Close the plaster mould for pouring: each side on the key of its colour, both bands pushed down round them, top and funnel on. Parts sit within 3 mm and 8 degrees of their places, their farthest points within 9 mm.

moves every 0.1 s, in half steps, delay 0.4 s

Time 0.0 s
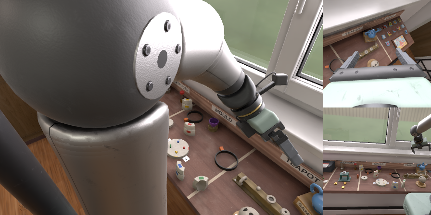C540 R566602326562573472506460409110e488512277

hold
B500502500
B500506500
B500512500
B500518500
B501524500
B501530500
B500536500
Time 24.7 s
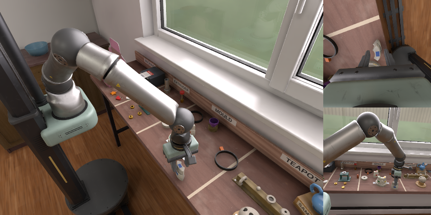C540 R507662355500600500407500464041e436552377

R500500500500500500460
R500498500500500500473
hold
R500496500
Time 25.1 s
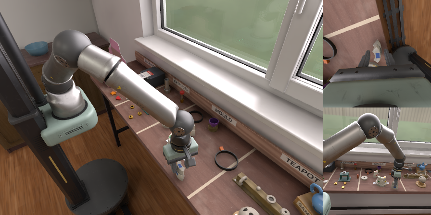C540 R507663355500600499407500464040e436553376

R500472500500508500500
R499446504500520500500
R499434516500528500500
R500432534500534500500
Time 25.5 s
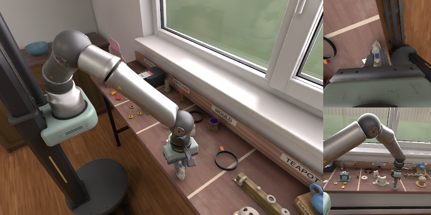C540 R507663355500600500407500464018e436552376

R502436549502536501500
R501442559502536501500
R501452565500536500500
R502458570500536500500
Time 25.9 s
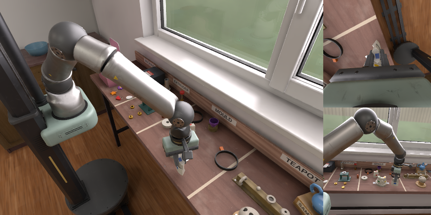C540 R507651357500600500402500480018e433544383

R501464573502536501500
R500472575502534501500
R502484578500534500500
R503500574500536500500
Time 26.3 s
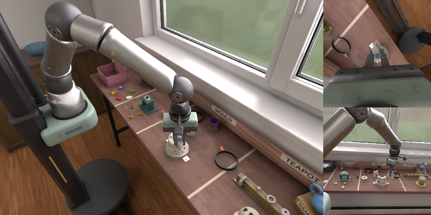C540 R507639371500600500400500508018e431535393

R502524551502532501500
R501544525502534501500
R500534508502562501500
R501510502500590500500
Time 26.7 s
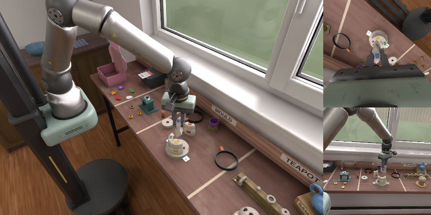C540 R508634388501600500406500535018e430531403

R500498500499604502500
R500498500499606502500
R500500500499606502500
R500500500499600502500
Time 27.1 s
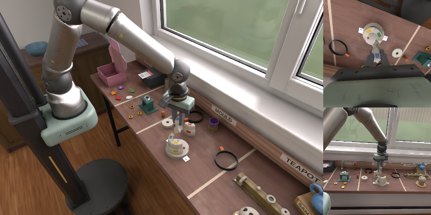C540 R508641393500600501429499570018e434532407

R500500500500560500500
R500500500500520500500
hold
R500500500
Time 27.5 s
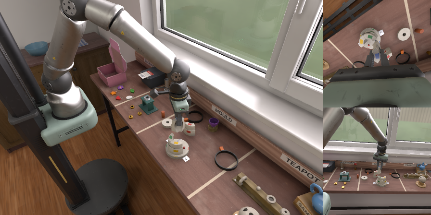C540 R508641393500600501502499600018e436531414

R500500500
R500510500501502498500
R501524498501504498500
R499536498
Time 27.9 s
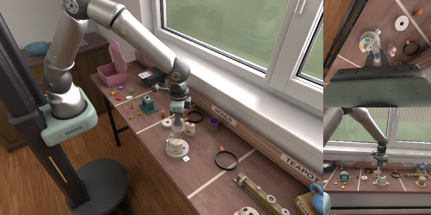C540 R508641393500600501520499598018e436531414

R500546500
R500546500e519518485
R501542498
R497532495
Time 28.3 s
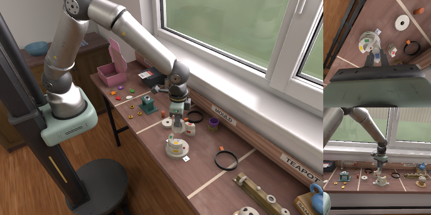C540 R508644393501600501521499598018e438533414

R500524494
R498514493
R499510496
R499508498
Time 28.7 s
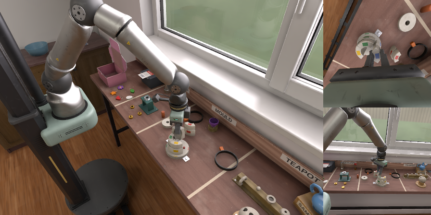C540 R508654393501600501521499598018e442537411

R501510498
R500510500
R500508500500502500500
R500504500
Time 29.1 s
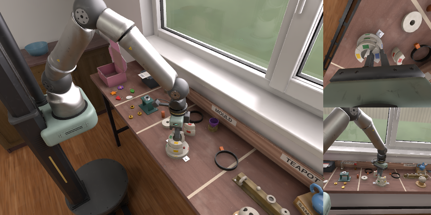C540 R507657392501600501521499598018e443538410

R500502500
hold
hold
R500502500500500500517
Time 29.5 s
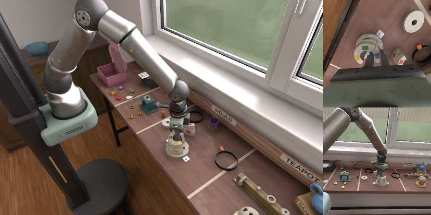C540 R508659392501600501522499598018e444539410

hold
hold
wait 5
R500488500500502500505
R501466502500504500500
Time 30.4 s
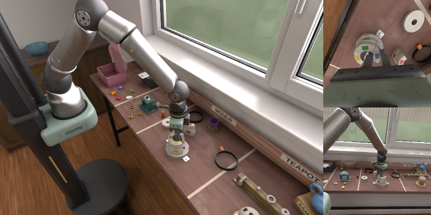C540 R507659392501600501522498598035e444539410

R512452514500510500500
R533454537498516501500
R546472556498518501500
R554496564500520500500
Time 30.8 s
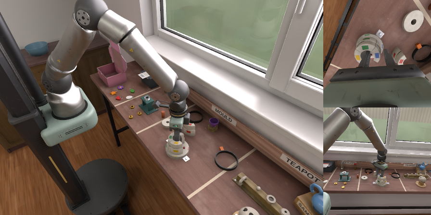C540 R508656392501600501523499597040e442537411

R547516554500518500500
R535530538498514501500
R518526522500510500500
R508514509500504500500
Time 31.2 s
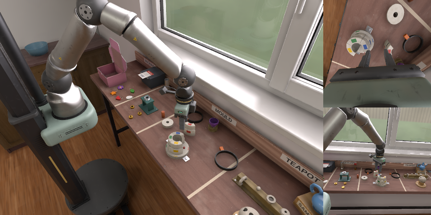C540 R517650403500600501537499593040e445538418

hold
hold
hold
R498514499
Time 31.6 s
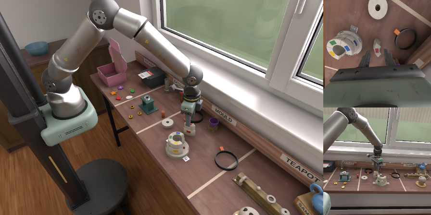C540 R522655408500600500544500590040e450542422

R500528500501500498500
R500532500
R500530500
R500522500
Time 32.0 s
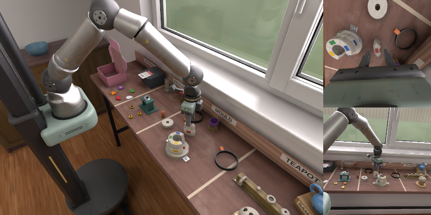C540 R522655408500600500544501590040e450542422

R500512500
hold
hold
R500500500500500500460
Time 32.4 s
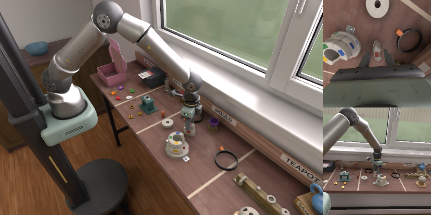C540 R522662408500600500544500590040e453545421

hold
hold
hold
R500496500500498500500
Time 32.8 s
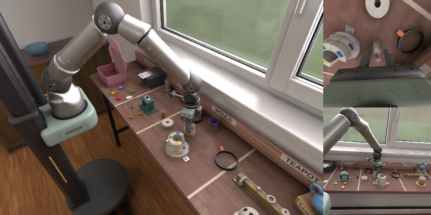C540 R522663408500600500544500590019e453546421

R499474498500492500500
R497446491500484500500
R493430475500474500500
R489426459500466500500
R485430445500466500500
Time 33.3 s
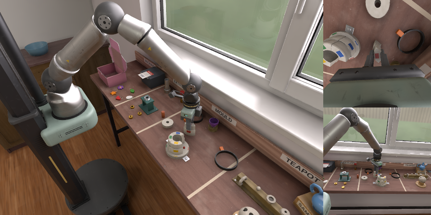C540 R522662408500600500542500591018e452545421

R481436438500466500500
R479446431500464500500
R478460429498466499500
R483496445498470499500
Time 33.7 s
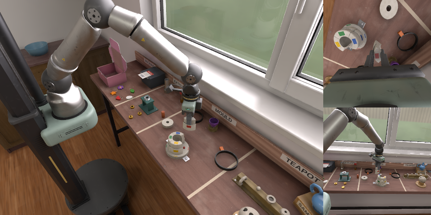C540 R520646401501600500522500598018e444537416

R491528468500468500500
R496526486500440500500
R499508496498410499500
R500498500498396499500
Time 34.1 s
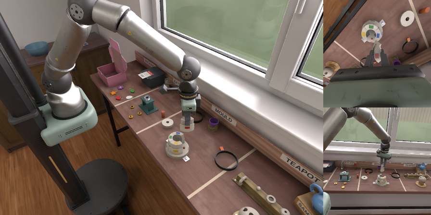C540 R515636386502600499496501600018e439534409

R502500501498394499500e488504465
R500500500498394499500
R500500500498402499500
R500500500500438500500
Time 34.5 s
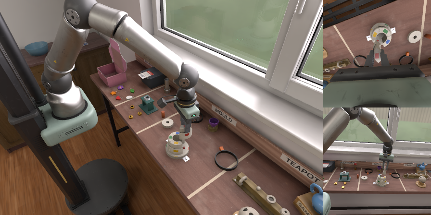C540 R514640384502600499445501583018e438536403

R500500500
hold
hold
R500510500
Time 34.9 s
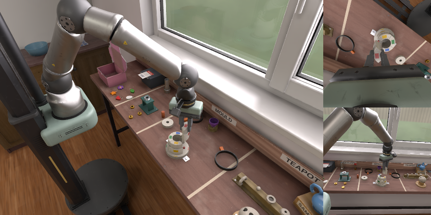C540 R514640384502600500403502523018e436537397

R498522499
R498536499
R500544500499500502500
R499548502
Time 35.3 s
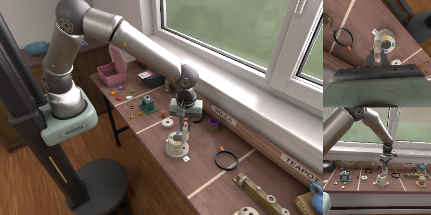C540 R514641384502600500402502520018e436537397

R498542501
R494532500
R493522502
R495516503
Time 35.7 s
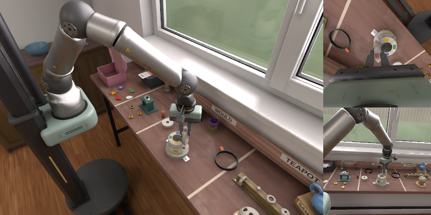C540 R514648384501600500402501520018e438540396

R496510501
R498508499
R498510499
R500510500
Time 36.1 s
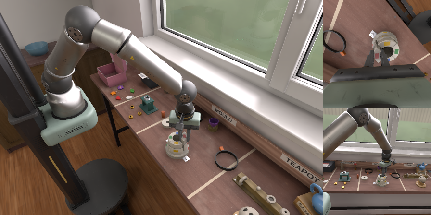C540 R513656384501600500402501520018e441543395

R500508500
R500504500
hold
hold
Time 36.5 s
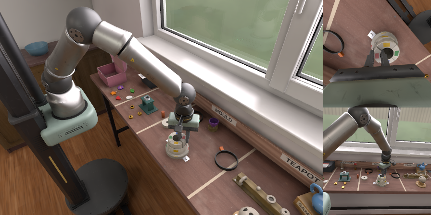C540 R513658384501600500402501520018e442544395

R500502500500500500517
hold
hold
hold
R500484500
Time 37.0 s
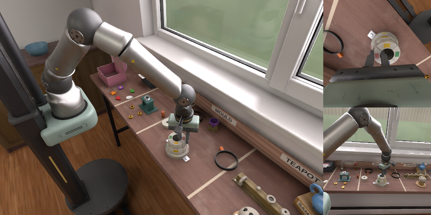C540 R513659384501600500402501520018e442544394

R501456498498500499500
R506444495494492500540
R515454492484480504540
R527472487478472504540
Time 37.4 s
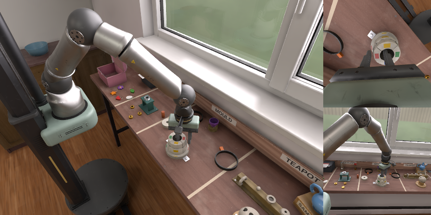C540 R513659384501600500402501520035e441543395

R534486483477470501531
R537498480475472501500
R541506481475472499500
R543510482476470497500
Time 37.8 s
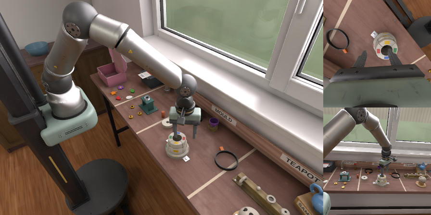C540 R515648383501600492400502509087e441540399

R541512481476470495500
R541516483476472495500
R541516483475472493500
R541518483476470491500
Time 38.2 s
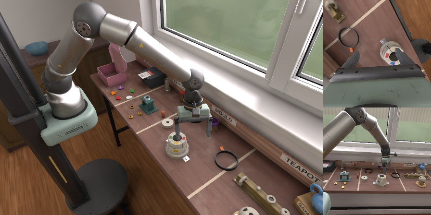C540 R524648378505596474401501487106e446543404

R540518485478470491500
R542518485478472489500e519516520
R539520487479472487500
R540520485479470485500
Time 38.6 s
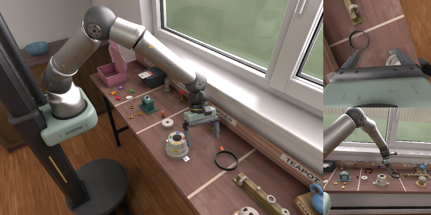C540 R533652374517590459407501464106e451547409

R541518487479470485500
R536518490481474486500
R530514492485478487500
R525512493488482490500e518524530
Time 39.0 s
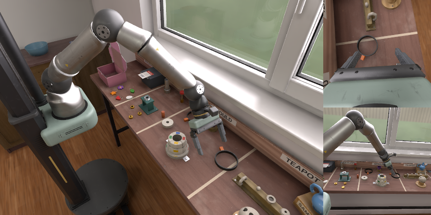C540 R542656371534580450417501444106e456550415

R523516492488482490500e508518473
R526520491488478486500e499516427
R531518495488476484500
R521508500493484488500
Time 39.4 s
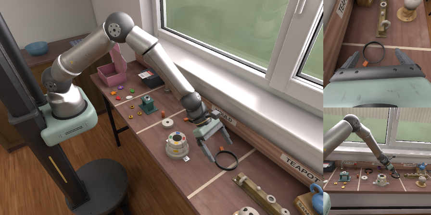C540 R550660369551569449430500429106e461556425

hold
hold
hold
R501520498
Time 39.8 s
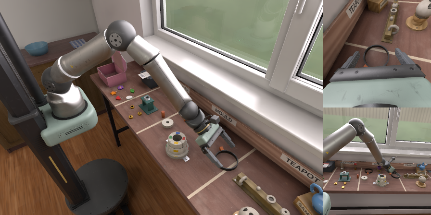C540 R555664367564560452440499420106e461559414

R502538499499500502500
R502532499
R500512500
R498504499
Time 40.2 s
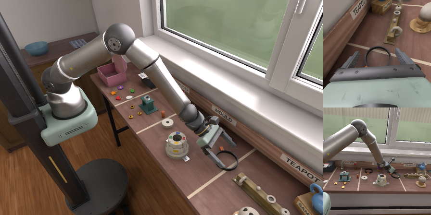C540 R556664368566558453442500418106e462561410

hold
hold
R500500500500500500460
R500500500500500500460
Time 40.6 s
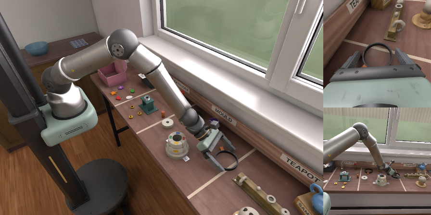C540 R556670367566559453442500419106e463564410

R500500500500500500460
R500500500500500500490
R498484501500502500490
R491458503500504500490
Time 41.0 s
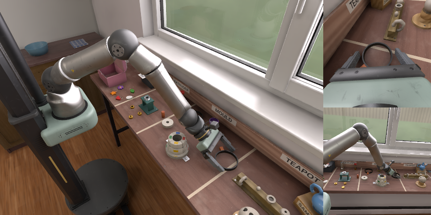C540 R556670367566559453442500419088e463564410

R472440510500506500500
R442436518500506500500
R421440526500508500500
R410448529502510501500
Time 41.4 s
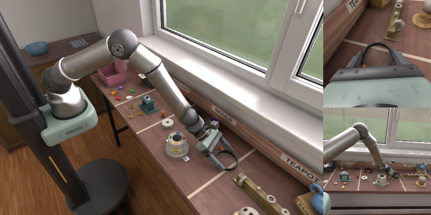C540 R555667368565559452441500419088e462561412

R407456531500510500500
R403462531500510500500
R402470533499510502500
R402476535499508502500
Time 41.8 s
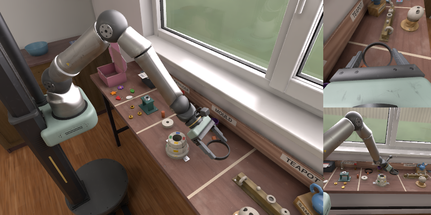C540 R541654372563559449437500422088e451544417

R414490530500508500500
R435512522500508500500
R463522512
R484512504
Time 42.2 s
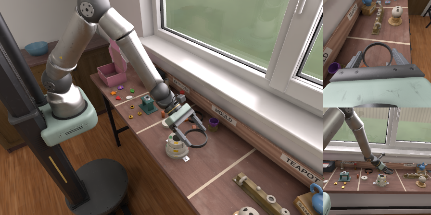C540 R520646380559559445432500427088e439532422

hold
hold
hold
hold
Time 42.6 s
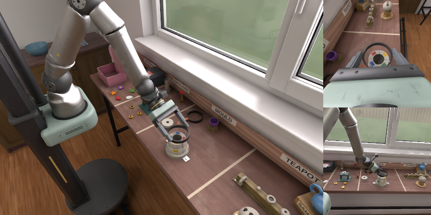C540 R508647384557559442429500430088e437531423

R502512501
R502526501502502501500
R500536500
R500536500
R500530500
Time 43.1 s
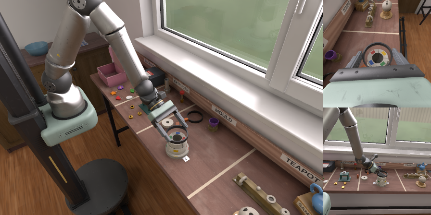C540 R507648384557559442429500430088e438531423

R500520500
R500512500
R500510500
R500506500
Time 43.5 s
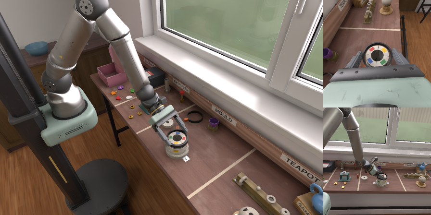C540 R508655384556559442428500430088e444536422

hold
hold
R500514500500508500500
R500526500500516500500
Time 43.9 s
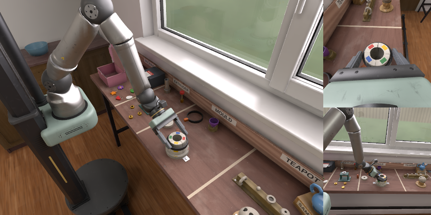C540 R508658383556559442428500430088e445538421

R498534499499520502500
R498538499501520502500
R500538500502518501500
R500534500500512500500
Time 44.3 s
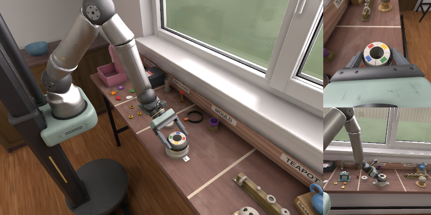C540 R508660384553559439424500435088e448540423

R500522500500494500500
R502512501502474501500
R502512501503464503500
R499510502503464503500
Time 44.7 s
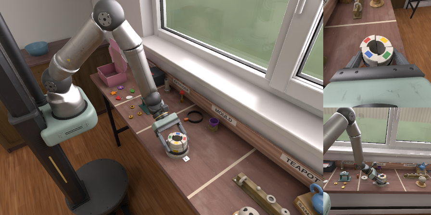C540 R507666383545558432417500445088e453546425

R499510502503466503500
R499508502503474503500
R498506499503498503500
R498506499503518503500
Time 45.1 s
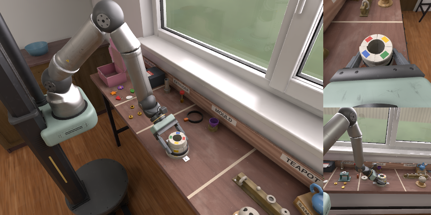C540 R508666383557558442429500430088e452545422

R498504499501516502500
hold
hold
R498504499502502501513
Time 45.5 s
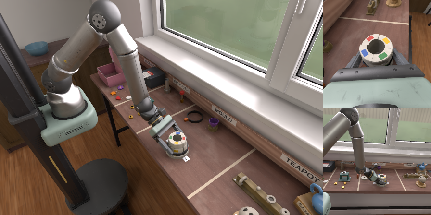C540 R508666384560558446433500426088e451544419

R498498499
R499476498
R500446500499500502497
R503422505499492502500
